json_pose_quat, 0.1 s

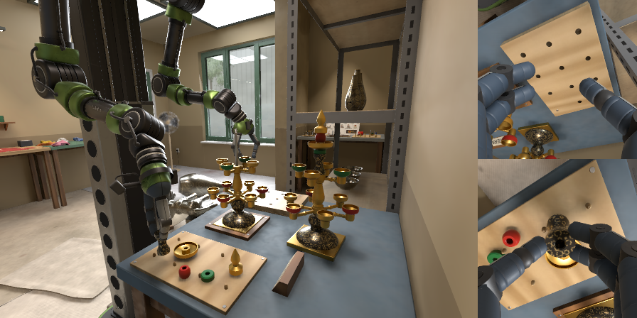R 355 -251 86, 0 0 -100, -91 42 0, 18, tips 0 -17 145, 12 18 147, -12 18 146. L 305 240 168, 18 -10 -98, 51 86 0, 40, tips 0 29 145, 12 -28 147, -12 -28 146. Base. Camera 748 -556 333, -51 84 -19, 86 51 -3
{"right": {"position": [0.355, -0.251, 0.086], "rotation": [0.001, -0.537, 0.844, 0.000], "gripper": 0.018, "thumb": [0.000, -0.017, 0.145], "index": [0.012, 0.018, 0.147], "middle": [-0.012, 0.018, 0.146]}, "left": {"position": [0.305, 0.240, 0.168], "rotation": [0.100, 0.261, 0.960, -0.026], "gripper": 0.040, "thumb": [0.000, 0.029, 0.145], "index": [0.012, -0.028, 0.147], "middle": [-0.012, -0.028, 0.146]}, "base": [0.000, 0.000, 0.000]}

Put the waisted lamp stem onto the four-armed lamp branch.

{"right": {"position": [0.361, -0.217, 0.144], "rotation": [-0.002, -0.569, 0.822, 0.002], "gripper": 0.004, "thumb": [0.000, -0.002, 0.138], "index": [0.012, 0.004, 0.141], "middle": [-0.012, 0.005, 0.141]}, "left": {"gripper": 0.041, "index": [0.012, -0.029, 0.147]}}
